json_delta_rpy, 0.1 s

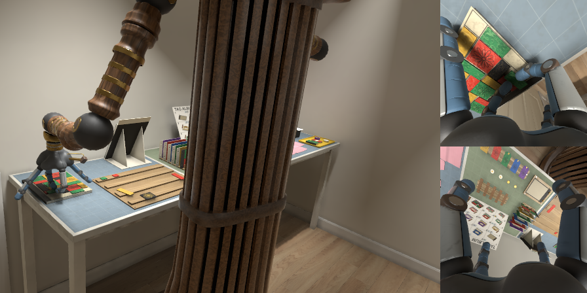R 534 -401 1247, 0 0 -100, 0 100 0, 195, tips 0 -110 179, 109 0 179, 0 109 179, -109 0 179. L 428 475 827, 1 0 -100, -97 -24 -1, 18, tips 0 19 162, 139 0 163, 0 -19 163, -139 0 163. Base. Camera -936 681 1470, 77 -56 -29, -56 -82 11

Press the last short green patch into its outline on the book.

{"left": {"position": {"x": 0.2, "y": -0.2, "z": -2.2}, "grip": 0.08, "index": {"index_x": -0.5, "index_y": 0.0, "index_z": 1.1}}}
